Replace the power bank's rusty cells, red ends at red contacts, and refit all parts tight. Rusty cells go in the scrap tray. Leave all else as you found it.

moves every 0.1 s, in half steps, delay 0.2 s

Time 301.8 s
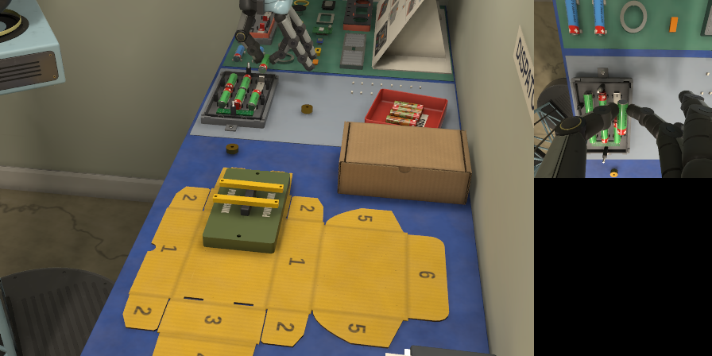C534 R494678633501600500599499484010t500482675i530599675m500515677r470603674e441510602

R498510498
R498500498500500500500
R500500500
hold
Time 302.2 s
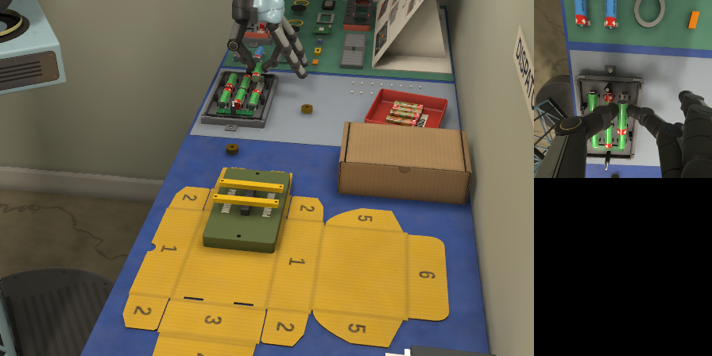C534 R492681632500600500599500485010t500482675i530599675m500515677r470603674e442511603

R500500500
hold
R500500498
R500500498
hold
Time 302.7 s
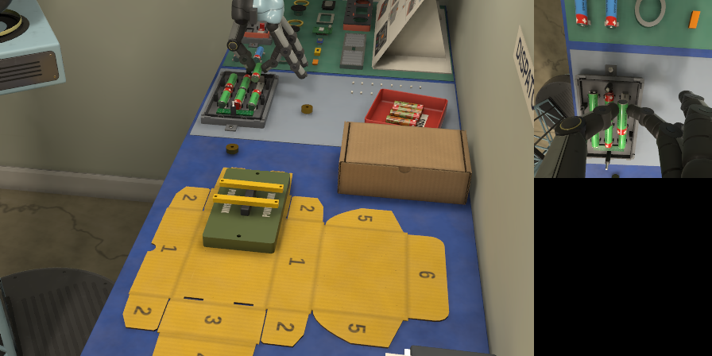C534 R492681632500600500599500485010t500482675i530599675m500515677r470603674e442511603

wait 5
R504508502502500500500
R508516502504500500500
R508522502
R504518502502502498500
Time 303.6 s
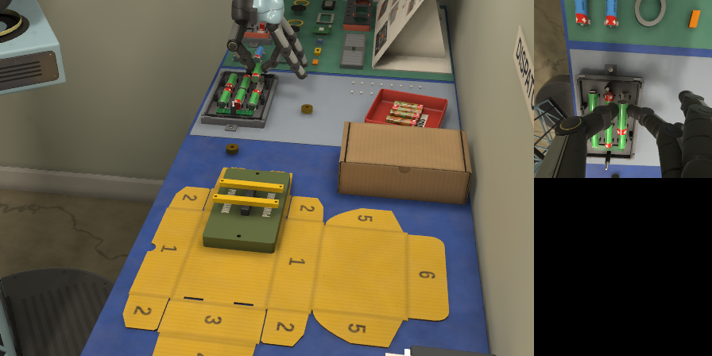C534 R492682632500600501599500485010t500482675i530599675m500515677r470603674e444512602

R500514504
R500512502502500500500
R500510500
R500504498
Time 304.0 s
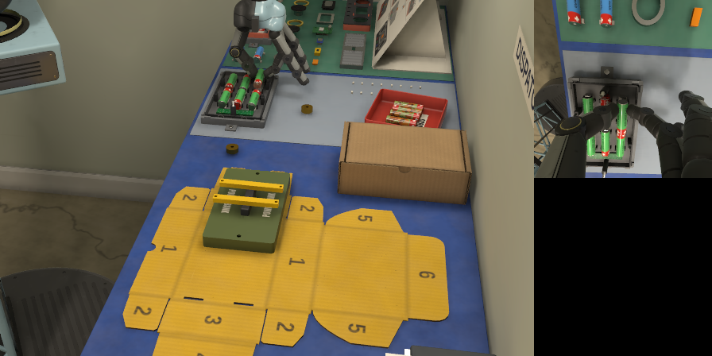C534 R493686633501600502599500484010t500482675i530599675m500515677r470603674e446514603

hold
hold
Rt500509497m500486495r500503498
Rt500499500m500499500r500501500
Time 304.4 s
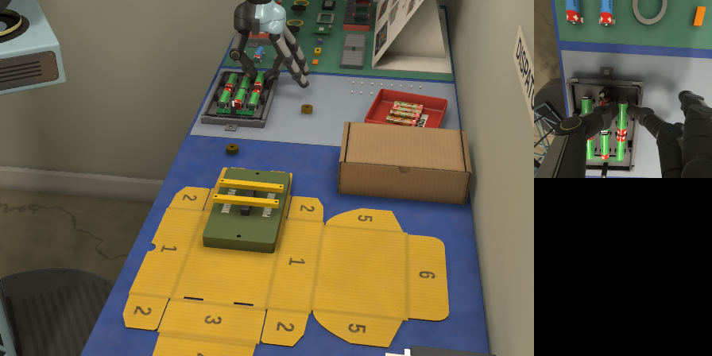C534 R493687632500600503599500485010t500482675i530599675m500515677r470603674e447515602

R500498500m500501500
hold
Rt500499499m500500499
Rt500499500i500502499m500501500
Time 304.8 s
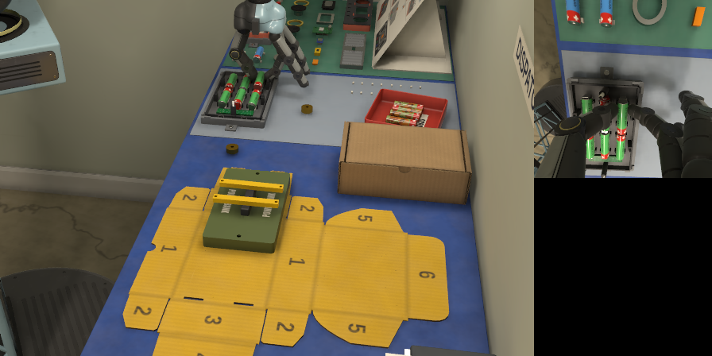C534 R493687632500600503599500484015t500480675i530599675m500518678r470603673e447515602

Rt500498500i500505497r500503498
hold
R500490500498500500500i500503498r500502499
R500476500496500500500r500502499
R500470500494518500500i500505497r500505497
R498474496496550500500i500513492m500501500r500510493
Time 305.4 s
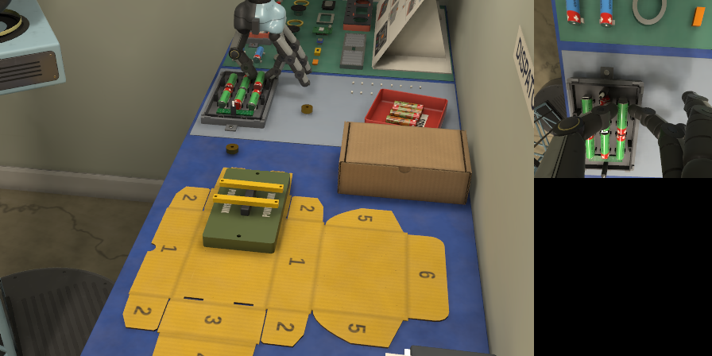C534 R493686632500600502599500484016t500479675i530604672m500518678r470606671e445513603

R498486494498578500500i500515489r500507495
R498494490500594500500i500512491r500512491
R497500488500598500500i500508493m500501500r500510492
R497500488500600500500i500508493r500507494
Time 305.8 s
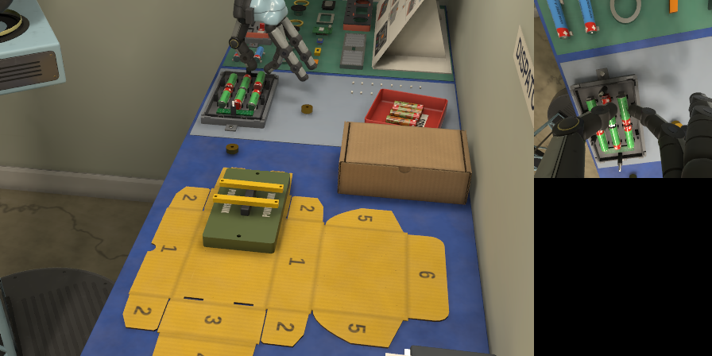C534 R493681631500600500586500449017t500479675i530616665m500519678r470614666e439511609

R495500488500600500500r500505495e481502529
R497500486500600500500r500503497e481502529
R497500486500592500500i500505496r500505496
R498500490500578500500
